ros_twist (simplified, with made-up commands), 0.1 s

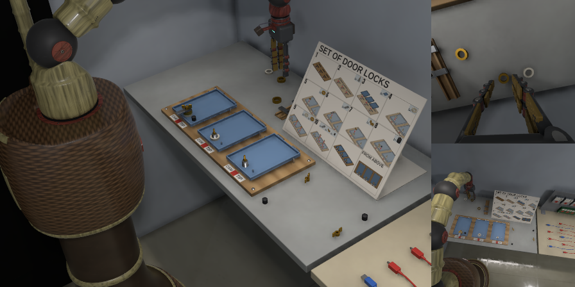R 771 262 874, -1 0 -100, -7 100 0, 45. Base. Camera 86 -1443 1959, 19 77 -61, 95 -31 -10

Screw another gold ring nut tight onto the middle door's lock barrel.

twist: {linear: {x: -0.007, y: -0.005, z: -0.008}, angular: {x: 0.00, y: 0.00, z: 0.00}}
gripper: {position: 0.045}
cmd_vel: {linear: {x: 0.000, y: 0.000}, angular: {z: 0.00}}
